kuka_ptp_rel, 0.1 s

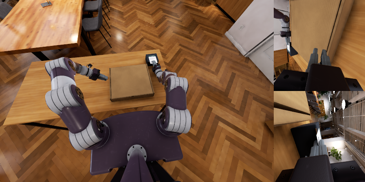R joints 17 84 36 32 -28 -63 -78, 700 -285 75, 99 13 -4, 4 0 100, 5. L joints 19 51 30 62 -133 -65 -50, 516 188 145, -1 -70 -71, 0 71 -70, 12. Torso joints 783. Base. Camera 11 -10 839, 45 -6 -89, -14 -99 0

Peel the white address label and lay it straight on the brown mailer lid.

R: PTP_REL {A1 0.09, A2 -0.86, A3 0.75, A4 0.60, A5 0.01, A6 -0.45, A7 -0.21}
R: GRIP(4.3)
